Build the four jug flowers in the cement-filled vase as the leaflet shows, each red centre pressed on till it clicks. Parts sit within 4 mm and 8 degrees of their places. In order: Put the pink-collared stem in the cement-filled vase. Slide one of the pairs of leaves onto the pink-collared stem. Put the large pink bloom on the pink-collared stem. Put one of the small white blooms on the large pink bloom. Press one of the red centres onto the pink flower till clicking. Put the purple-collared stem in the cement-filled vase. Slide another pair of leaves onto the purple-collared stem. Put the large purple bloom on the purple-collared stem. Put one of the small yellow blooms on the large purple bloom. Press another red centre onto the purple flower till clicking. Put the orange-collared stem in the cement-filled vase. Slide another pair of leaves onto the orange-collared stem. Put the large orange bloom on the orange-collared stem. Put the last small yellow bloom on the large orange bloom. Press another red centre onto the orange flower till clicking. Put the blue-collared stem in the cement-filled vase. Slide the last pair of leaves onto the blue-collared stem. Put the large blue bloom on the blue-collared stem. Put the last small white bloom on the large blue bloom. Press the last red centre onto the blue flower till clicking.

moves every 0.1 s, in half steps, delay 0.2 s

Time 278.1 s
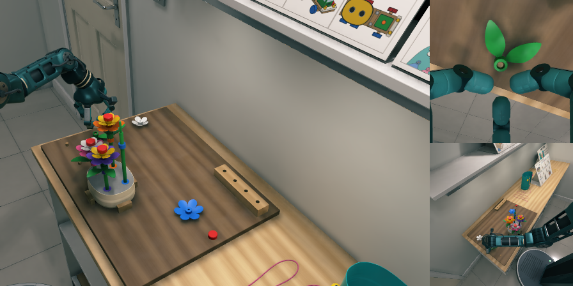C537 R415694518499600502414500449020t500482636i516509636m484509636e379623446

R501546502
R498532501
R498516501
Rt500500501i500500501
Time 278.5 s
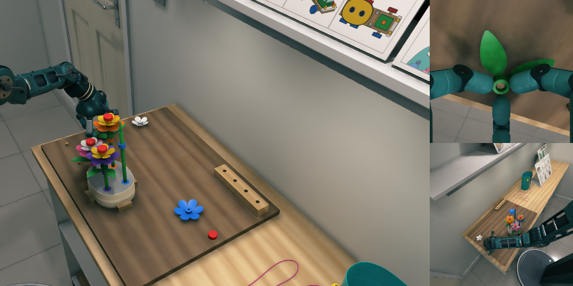C537 R415704518498600502414499449020t500482636i516509636m484509636e380621450

hold
Ri501501502
Rt500503500i502501502m502499500
Rt500505500m504498500
Rt500505500
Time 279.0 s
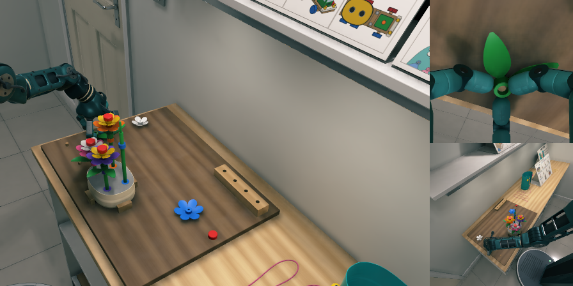C537 R415705518499600502414500449019t500482637i515508635m484509636e380621452

Rt500502500m504498500
Rt500500499i501500501m501500499
Rt500503497i497498499m504498497
Rt500506495i493496496m508496494
Rt500508495i491495495m510494493
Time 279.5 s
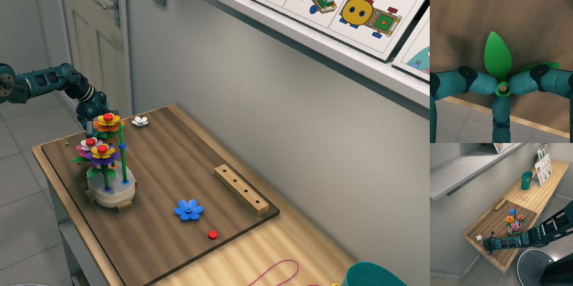C537 R415705519499600502414500449014t500486637i515509635m488507637e380621452

R500502497
R500488497
R500474497
R499464498
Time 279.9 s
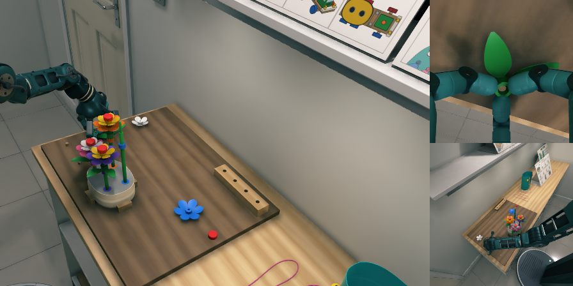C537 R415705518499600502414500449013t500487636i514508635m488507636e380621452

R499466498
R499480498t500504497i495497497m507496495
R500494500
hold
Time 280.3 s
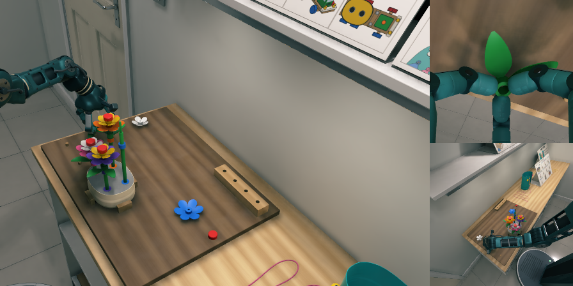C537 R415698518499600502414500449013t500487636i514508635m488507636e379622448

Ri494497496
R502498499500502500500
R511490494500514500500
R522484489500528500500
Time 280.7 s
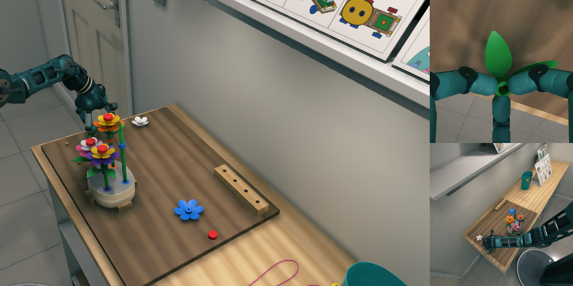C537 R415698518499600502414500450013t500487636i514508635m488507636e379622448

R527482490497548500500
R524484489497566500500
R520484493496574498500t500505497i493496495m507496494
R517488492496578498500i492495494m508495493
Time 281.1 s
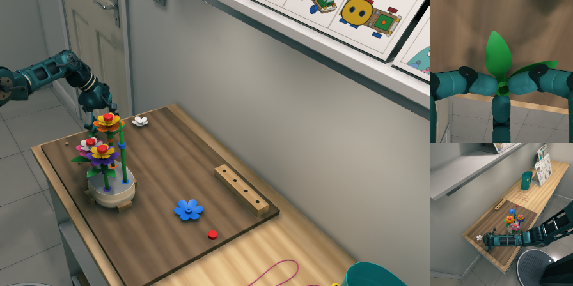C537 R419695516499600502403499475013t500487636i514508635m488507636e380622450

R516488495498580497500t500506496m509495493
R515488494498580497500
R514488495500578497500i491495493
R514488495502578496500
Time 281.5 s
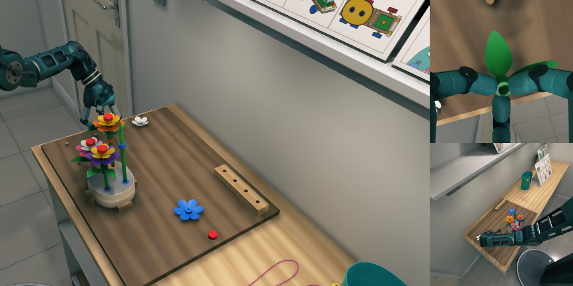C537 R422693515501600501403501525013t500487636i514508635m488507636e383617459

R514490492504578495500
R514488492506580495500
R512490493509580496500
R514490495509578496500
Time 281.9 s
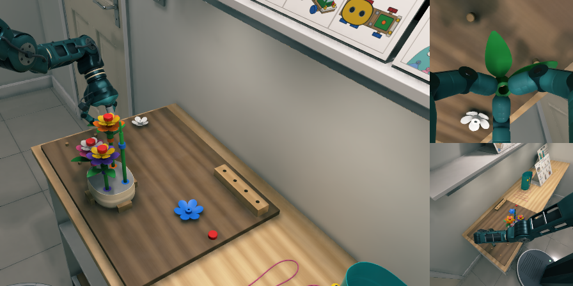C537 R426690513505600501439502580013t500487636i514508635m488507636e388609468

R515488494510578497500
R515488494510578497500
R514490492509578498500
R515490494507578500500
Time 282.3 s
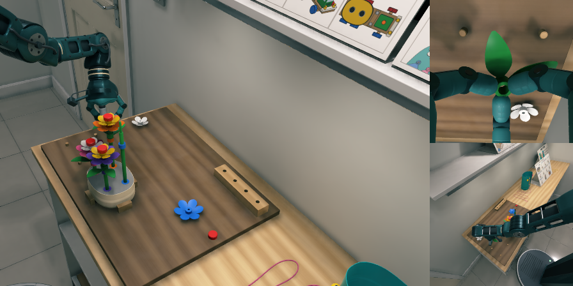C537 R429688512510599505494496600013t500487636i514508635m488507636e394604472

R515488494507578502500
R515488494507578502500
R515488494506578501500
R515490494504578502500
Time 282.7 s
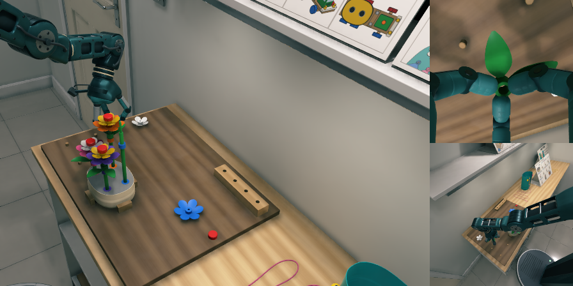C537 R432685510513599503550491586013t500487636i514508635m488507636e401602472

R514490492502578503500
R514490495501578502500
R514490495500578500500
R515490494500578500500
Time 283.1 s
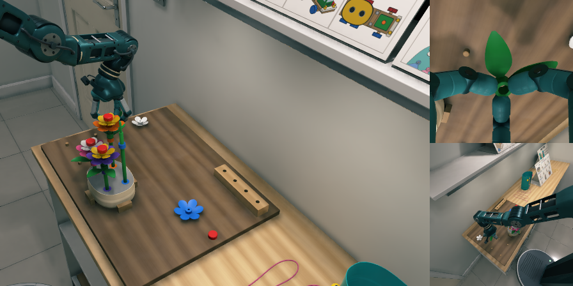C537 R435683509512599499586490550013t500487636i514508635m488507636e406601469

R515490494500578497500
R515490494501578494500
R514490492502578493500
R514490492502578493500
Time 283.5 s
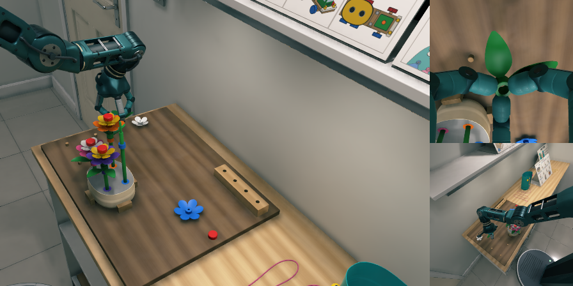C537 R438681508511599492599489494013t500487636i514508635m488507636e407605463

R512490493504578492500
R514490495504578489500
R514490492506578488500t500506497i491494493m510495493
R514490492508578487500
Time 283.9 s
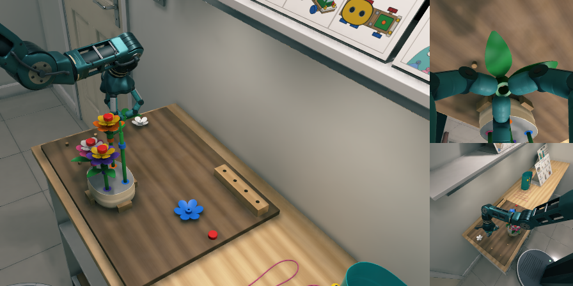C537 R441679506510599487574484434013t500487636i514508635m488507636e404612455

R512490493508578487500
R512490493505576486500
R513488490506576485500
R514486489506578485500
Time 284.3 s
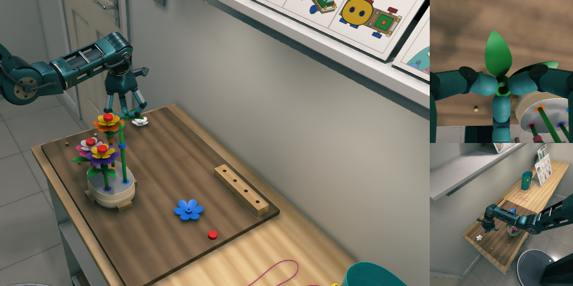C537 R444676505511598486523484404013t500487637i514508635m488507636e397618448

R521480484506578485500
R529470478508572487500i491494492m510495493
R538454461506546491500
R544438442502518496500
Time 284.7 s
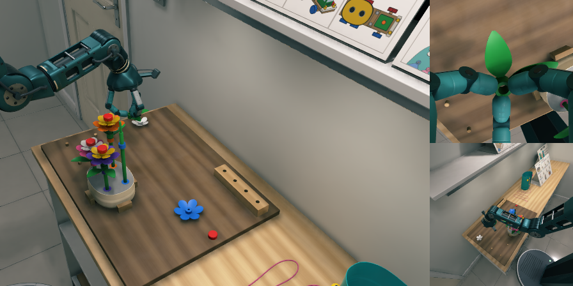C537 R448672502513598484466489407013t500487637i514508635m488507636e392621445

R539430428t500504497i492494493m508496494
R525428421t500505497i491494493m509496493
R510430417i491494493m510495493
R496434415i491494492m510495493
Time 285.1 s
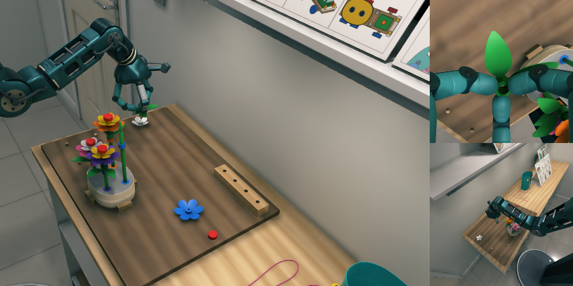C537 R457659489513598484452493412013t500487637i514508635m488507636e393621441

R485436414i491494492m510495493
R478438414
R474440412497500500500
R474442412499500498500
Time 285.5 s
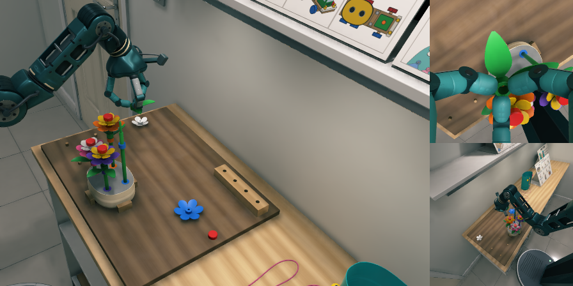C537 R456644470514598485452493412013t500487637i514508635m488507636e393623435

R475448414
R476460418499498498500
R481486442498500501500
R490512467496500505500
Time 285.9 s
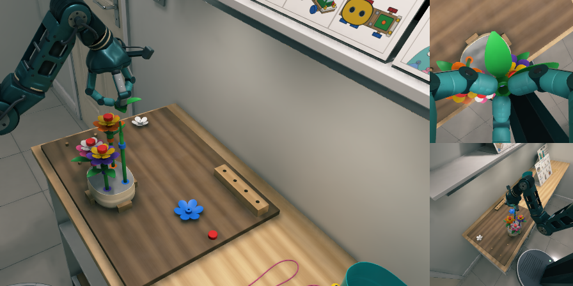C537 R450632452516598485452494412013t500487637i514508635m488507636e392624429

R498516487t500504498i492494494m508496494
R499506498498500504500t500503498i494495494m507497495
Ri494495494m507497495
R501500502i494495494m507497495
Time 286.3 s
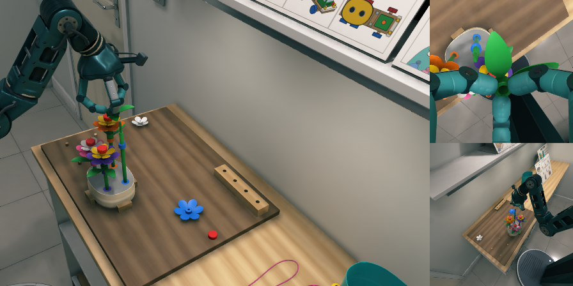C537 R448633445514598484452493412013t500487637i514508635m488507636e390625425

R501502502500498500500i494495495m507497495
R507506512500494503500
R512514523500488507500
R516522528502486509500
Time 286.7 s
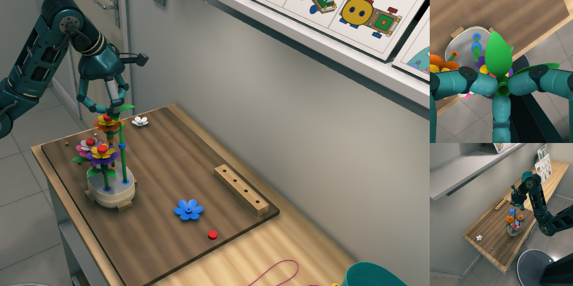C537 R448634446513598484453492412013t500486637i514508634m488507636e391625426

R516528528503488510500
R512530519502492506500
R503532508501496502500i493495495m506497495
R498536501
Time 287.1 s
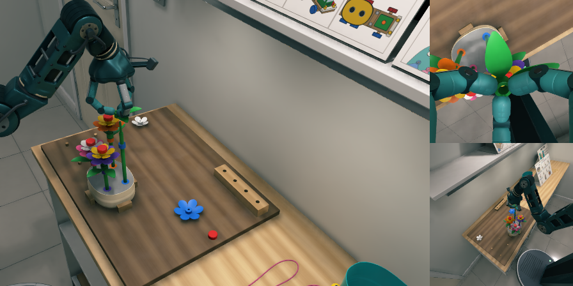C537 R451639451508599485462489408013t500486637i514508634m488507636e394624427

R500534500
R500532500
R500526500
R500518500i493495495m506497496
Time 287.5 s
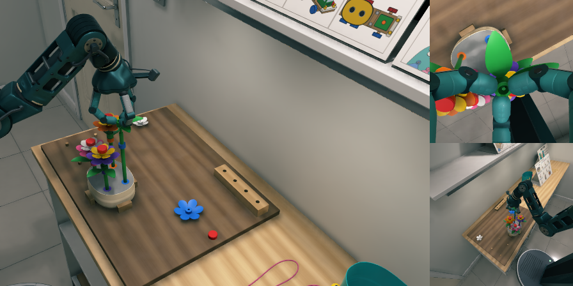C537 R451646452508599486463490408013t500486636i514508634m488507636e390625426

Ri493495495m506497496
Ri493495495m506497496
Ri493495495m506497496
Ri493495495m506497496
R500504500i493495495m506497496
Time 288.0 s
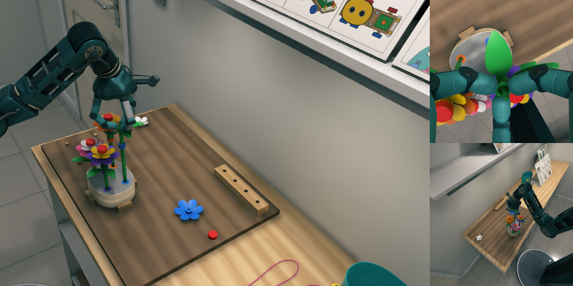C537 R451649452508599486463490408013t500486636i514508634m488507636e388626425

R500508500503498500500i493495495m506497496
R500512500i493495495m506497496
R499512498500500500500i493495495m506498496
R499512498i493495495m506498496
R500510500i493495494m506498496
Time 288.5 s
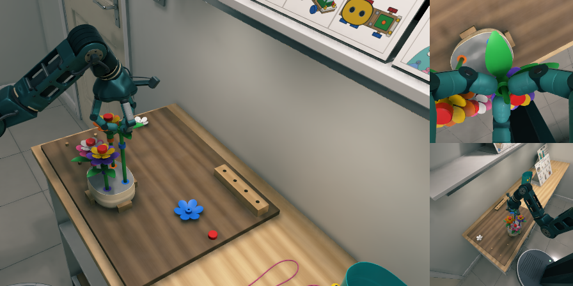C537 R452651452508599487463491407013t500486636i514508634m488507636e387626425

R500512500i493495494m506498496
R500512500i493495494m506498496
R500512500i493495495m506498496
R500510500i493495495m506498496
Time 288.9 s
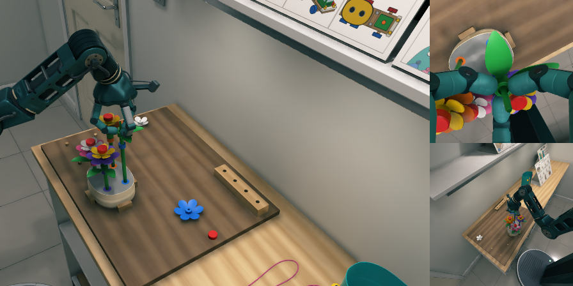C537 R451653452508599487463490408013t500486636i514508634m488507636e386626424

R498510501i493495495m506498496
R498510501i493494494m506498496
R500512500i493494494m506498496
R500512500i493494494m506498496
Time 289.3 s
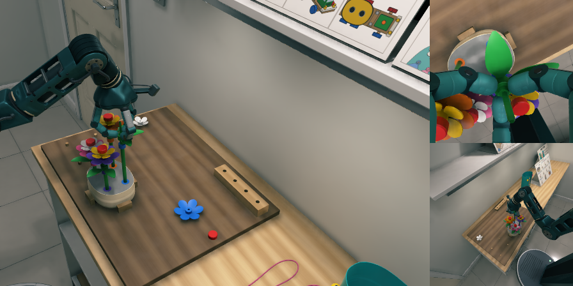C537 R451656452508599487463490408013t500486636i514508634m488507636e385627424

R500512500i493494494m506498496
R500510500i493494494m506498496
R500506500i493494494m506498496
Ri493494494m506498496
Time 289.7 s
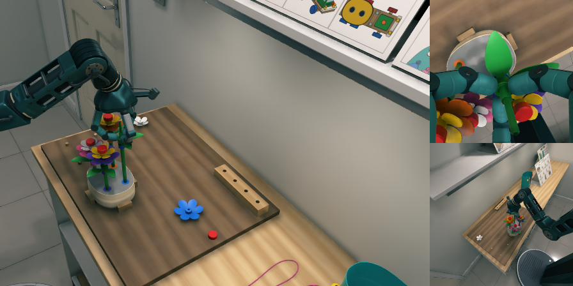C537 R451658452508599487463490408013t500486636i514508634m488507636e384627424

Ri493494495m506498497
Ri493494495m506498497
Rt500503499i495496496m505498498
Rt500501500i498499499m502499499
Rt500499500i501500500m499500500
Ri501501500m499501500
Rt500498500i502501500m498501500
Rt500498500
hold
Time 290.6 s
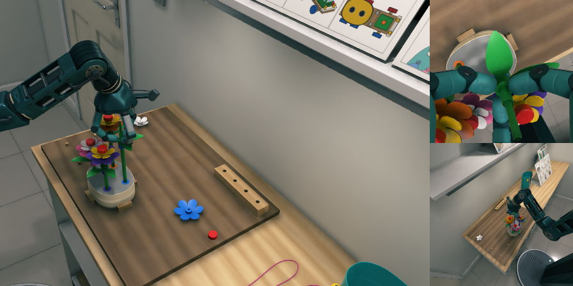C537 R451659452508599487463490408014t500486637i515509634m487507636e383627423

Rt500498500i501500501m498501500
R500496500i500500501
R500478500i499499501
R500458500i499499501
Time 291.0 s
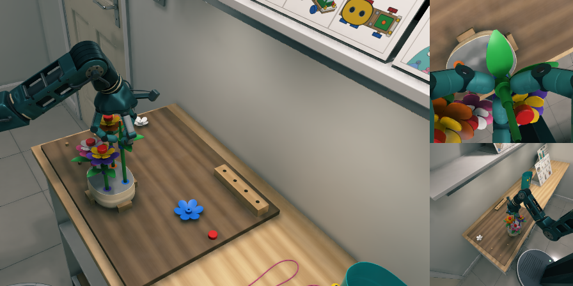C537 R451659452508599487463490408018t500483637i516509635m486508636e383627423

R503438500
R503428500
R500436500
R500452500
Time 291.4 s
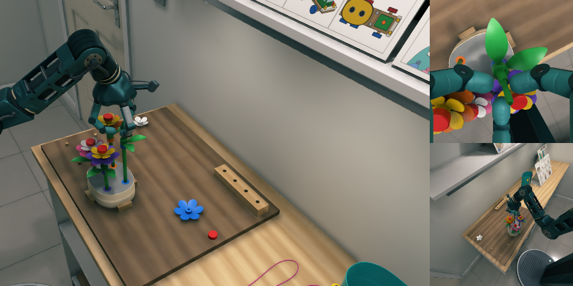C537 R451651452508599487463491407019t500482637i516509636m484509636e387626425

R500474500
hold
hold
hold
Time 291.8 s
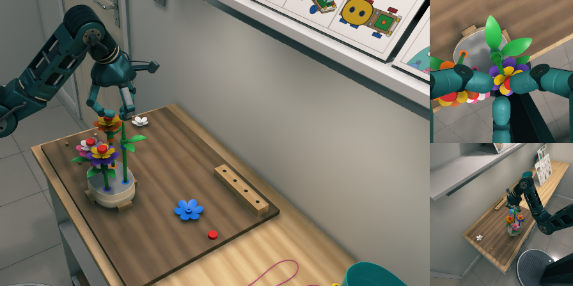C537 R451640452508599487463491407019t500482637i516509636m484509636e393624427

R515490496
R531484491500502500500
R557504482503508500500
R579534475507514502500
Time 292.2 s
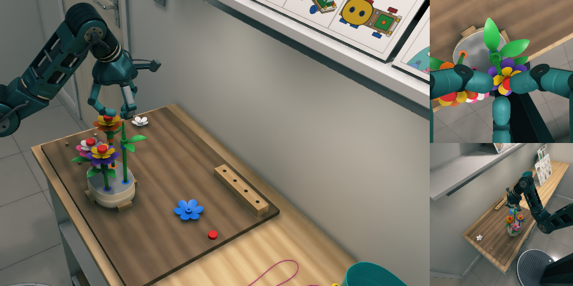C537 R453639451508599487463491408019t500482637i516509636m484509636e394624427

R590552470510520503500
R591558468510524503500
R593560470510526500500
R591562471510526500500
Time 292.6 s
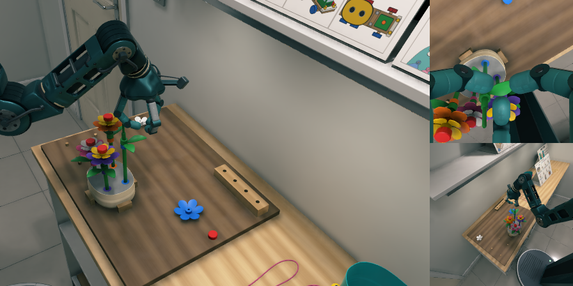C537 R470646446504600491453494412019t500482637i516509636m484509636e402621425

R584570472510526503500
R576576475510524503500
R561584481506518501500
R543586487503510498500
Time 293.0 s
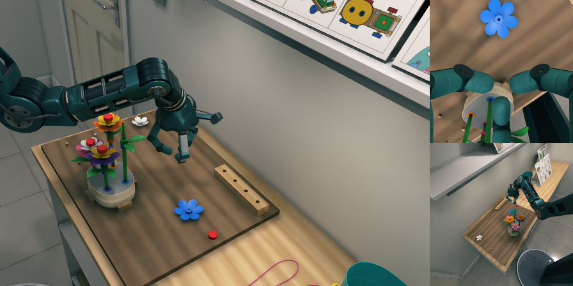C537 R488660440499600498437498423019t500482637i516509636m484509636e412617423

R522572493
R508552497500502497500
R502526499
hold
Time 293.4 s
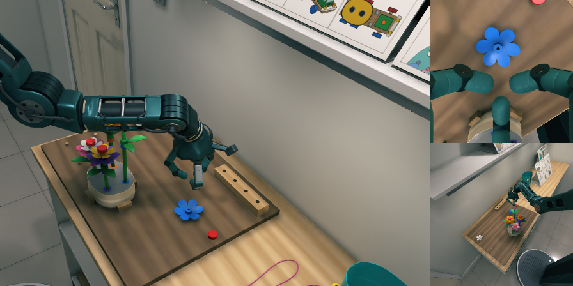C537 R497677438499600500432499427019t500482637i516509636m484509636e419612421

hold
hold
R498506501
R498520501e498520501
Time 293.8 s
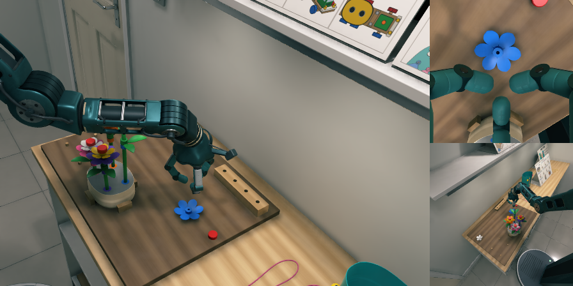C537 R497679438500600500432500427019t500482637i516509636m484509636e420612421

R498536501e500538500
R500544500e500546500
R502546499e500544500
R502540499e500544500
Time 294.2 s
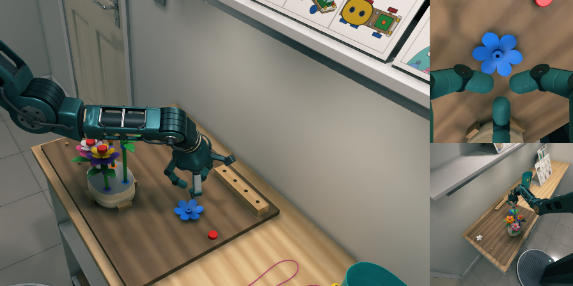C537 R496684438500600500432500427019t500482637i516509636m484509636e419616421

R500524500e500532500
hold
hold
hold
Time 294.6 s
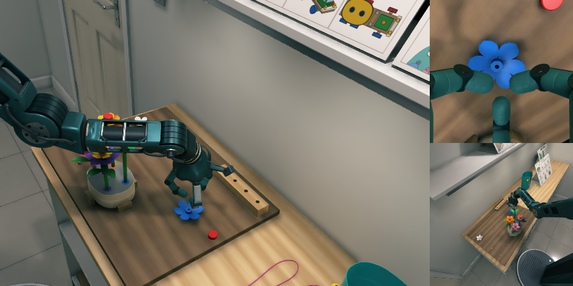C537 R497691438500600500432500427019t500482637i516509636m484509636e419624421

hold
R496520505500510500500
R493542510500520500500
R492554509500518500500
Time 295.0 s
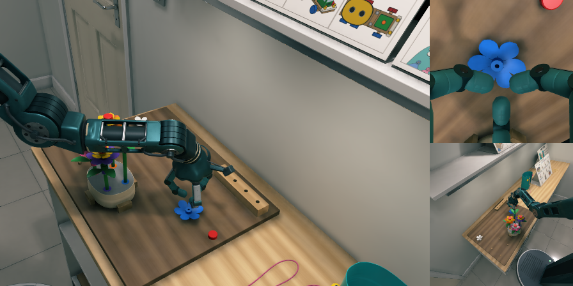C537 R497691438500600500431500428019t500482637i516509636m484509636e419624421

R496554505
R500546503499504498500
R501534502
R502516499
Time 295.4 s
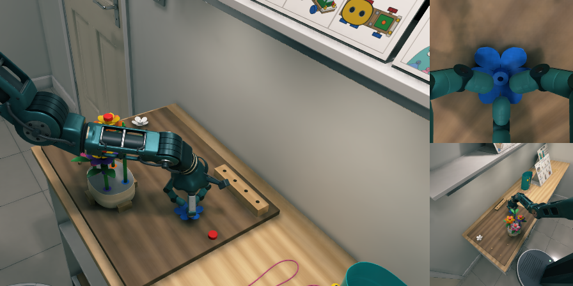C537 R495703439499600500424500435019t500482637i516509636m484509636e419624423

R502504499
Rt500499500
hold
Rt500502501i498499501m502499501
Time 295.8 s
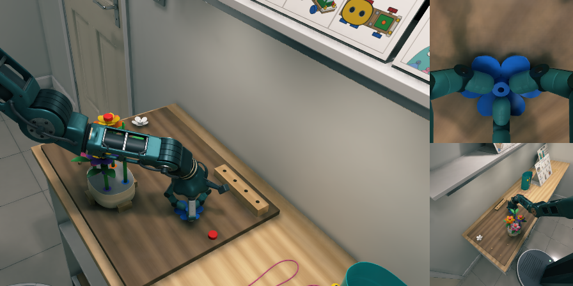C537 R496706439500600500423500436019t500483636i515509636m485509636e421623423

Rt500504501i496498501m504498501
Rt500505500
Rt500499500i496497500m501500500
Rt500502498i497498497m503498497
Rt500505496i493496494m508496494
Rt500509494i489494491m511493491
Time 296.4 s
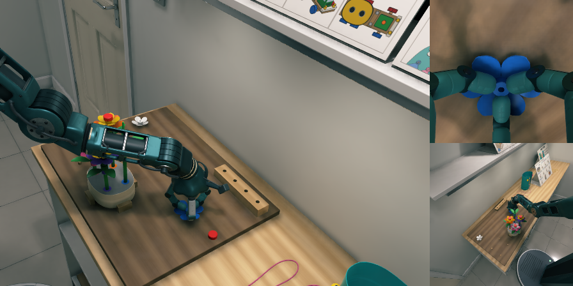C537 R496706439500600500423500436014t500484637i512507637m487508637e421623423

Rt500506496i492496494m508495495
R498498501t500507496i492495494
R498484501
R500470500m508495494
R502464499502498499500
